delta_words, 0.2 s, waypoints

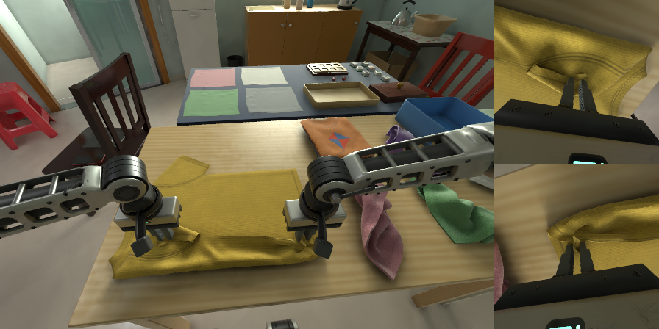R 135 458 211, 0 100 1, -100 0 -9, 13. L -197 455 210, 0 100 1, -100 0 -9, 11. Base. Head -6 46. Camera 1235, 0 72 70, 100 0 0

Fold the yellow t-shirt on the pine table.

R right 2 down 2 near 17 tipaway 0 close 1 L right 2 down 2 near 17 tipaway 0 B500500500
